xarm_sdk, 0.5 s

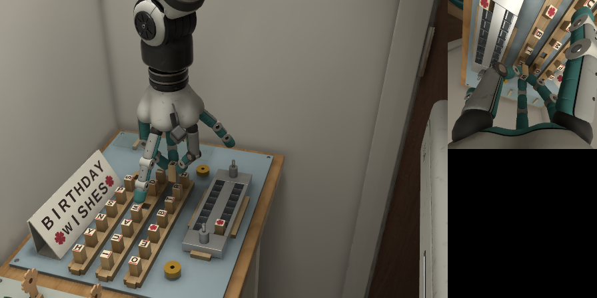R 529 -192 91, 0 0 -100, 91 -42 1, 11, tips 0 -14 146, 102 -33 138, 8 12 146, -8 10 146, -102 -33 138. Base. Camera 234 445 597, 25 -78 -57, -95 -31 0
arm.set_servo_cartesian([528.8, -191.8, 91.1, 179.7, 0.0, 65.3])
arm.set_gripper_position(62)
arm.move_thumb(0.0, -13.8, 146.0)
arm.move_index(102.0, -33.1, 138.0)
arm.move_middle(8.4, 12.1, 146.4)
arm.move_ring(-7.7, 10.1, 145.9)
arm.move_little(-102.0, -33.0, 138.0)
base.move(0.0, 0.0, 0.0)

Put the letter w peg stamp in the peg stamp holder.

arm.set_servo_cartesian([431.7, -150.4, 87.3, 180.0, 0.1, 67.1])
arm.set_gripper_position(0)
arm.move_thumb(0.0, -11.5, 144.9)
arm.move_index(101.6, -33.1, 138.2)
arm.move_middle(6.6, 9.4, 144.7)
arm.move_ring(-6.7, 9.0, 145.3)
arm.move_little(-101.6, -33.0, 138.2)
base.move(0.0, 0.1, 0.0)
